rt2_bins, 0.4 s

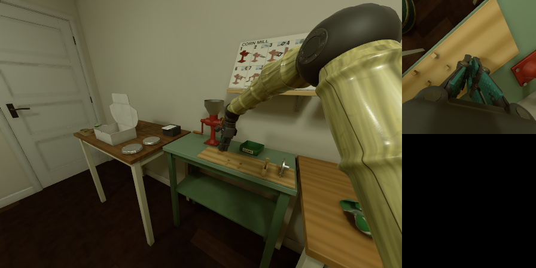R 871 -67 922, 9 16 -98, 98 14 11, 3. Camera 143 8 1284, 93 7 -36, 8 -100 0

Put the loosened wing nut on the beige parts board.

0 125 131 104 102 143 126 255
